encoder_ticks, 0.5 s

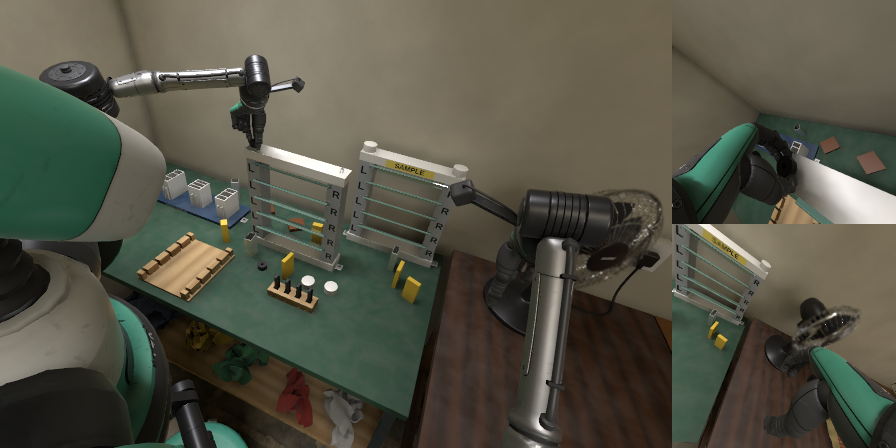R joints 75 31 -34 91 50 -97 18, 599 -174 361, 1 -2 -100, 96 27 1, 66, tips 15 6 125, 23 87 126, 6 87 126, -10 40 66, -21 39 60. L joints 144 71 -128 96 68 -103 99, 477 498 340, 1 -1 -100, -11 -99 1, 24, tips 16 -29 124, 24 -68 125, 6 -67 125, -10 -40 66, -21 -39 59. Torso joints 254. Base. Camera 159 -281 721, 50 61 -62, 82 -57 10
2899,2404,1657,3086,2611,941,2255,66,15,6,125,23,87,126,6,87,126,-10,40,66,-21,39,60,3684,2854,592,3146,2825,873,3173,24,16,-29,124,24,-68,125,6,-67,125,-10,-40,66,-21,-39,59,254,0,0,2048

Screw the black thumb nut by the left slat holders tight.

2898,2405,1657,3085,2611,942,2254,65,15,7,125,24,87,126,6,87,126,-10,40,65,-21,39,60,3714,3085,679,3234,2858,1147,2483,6,19,-62,109,21,-49,119,5,-48,117,-10,-40,60,-20,-40,55,254,0,0,2048
